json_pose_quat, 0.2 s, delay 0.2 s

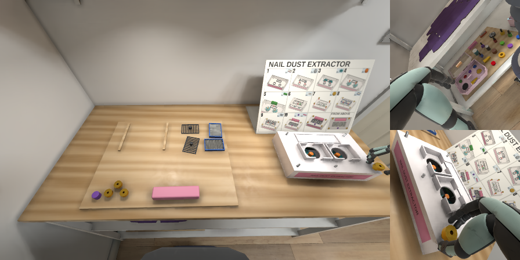R 395 -590 883, 0 0 -100, 89 45 0, 32, tips 13 17 104, 20 61 106, 5 61 105. L 70 331 469, 0 0 -100, -100 0 0, 81, tips 13 10 103, 18 -89 104, 3 -89 105. Base. Head 0 38. Camera 174 -1 1309, 66 0 -75, 0 -100 0
{"right": {"position": [0.395, -0.590, 0.883], "rotation": [0.001, -0.523, -0.852, -0.001], "gripper": 0.032, "thumb": [0.013, 0.017, 0.104], "index": [0.020, 0.061, 0.106], "middle": [0.005, 0.061, 0.105]}, "left": {"position": [0.070, 0.331, 0.469], "rotation": [0.000, -0.707, 0.707, 0.002], "gripper": 0.081, "thumb": [0.013, 0.010, 0.103], "index": [0.018, -0.089, 0.104], "middle": [0.003, -0.089, 0.105]}, "base": [0.000, 0.000, 0.000], "head": [0.000, 0.662]}

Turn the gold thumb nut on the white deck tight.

{"right": {"gripper": 0.015, "thumb": [0.013, 0.024, 0.104], "index": [0.020, 0.050, 0.106], "middle": [0.005, 0.053, 0.105]}}
